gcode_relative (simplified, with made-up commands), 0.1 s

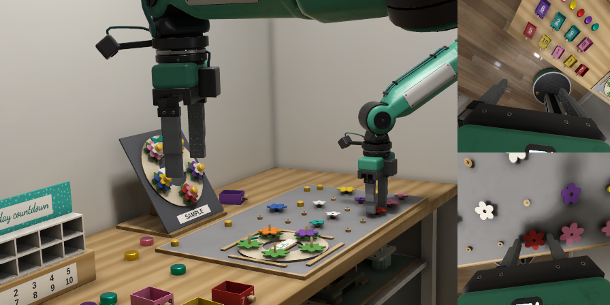R 226 -465 32, 0 0 -100, -40 -92 0, 55. L 467 362 310, 0 0 -100, 0 -100 0, 110. Base. Camera 236 1246 483, 19 -96 -18, -98 -19 -4

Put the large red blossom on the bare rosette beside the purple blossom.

T1 G91 G1 X0.3 Y0.1 Z-0.5
